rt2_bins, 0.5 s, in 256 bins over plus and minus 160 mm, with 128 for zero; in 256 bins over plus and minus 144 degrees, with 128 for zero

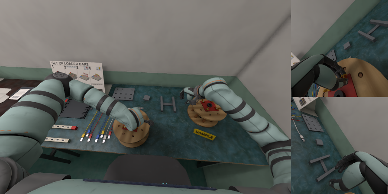R 439 -201 222, 0 0 -100, 94 34 0, 26, tips 13 20 104, 20 59 105, 6 58 105. L 358 65 138, 1 0 -100, -99 -14 -1, 6, tips 12 -30 104, 19 -47 105, 5 -49 105. Base. Head 3 49. Camera 80 3 660, 65 3 -76, 5 -100 0

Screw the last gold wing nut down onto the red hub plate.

0 128 128 128 128 128 128 173 128 128 128 128 128 128 128 128 128 128 128 120 128 128 128 255 128 128 128 128 128 128 128 128 128 128 128 128 128 128
